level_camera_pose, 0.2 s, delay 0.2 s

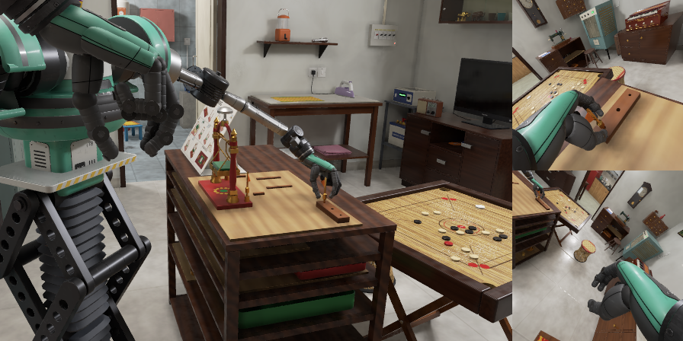R -124 114 465, 7 100 3, 89 -7 45, 24, tips 15 27 124, 23 66 125, 6 66 125, -10 40 66, -22 40 59. L 241 508 1455, 5 95 -31, -98 11 16, 26, tips 15 -26 124, 24 -67 125, 7 -68 125, -10 -40 66, -21 -39 60. Base. Camera 563, 1 29 96, 100 -3 0
R469529366507600503589493545024t500500500i500500500m500500500r500500500l500500500 L560627614505595469402511516026t500500500i500500500m500500500r500500500l500500500 B500500500

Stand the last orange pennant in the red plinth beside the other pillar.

L560627614505595469402510516018t500495500i500504500m500504500r500500501l500500501
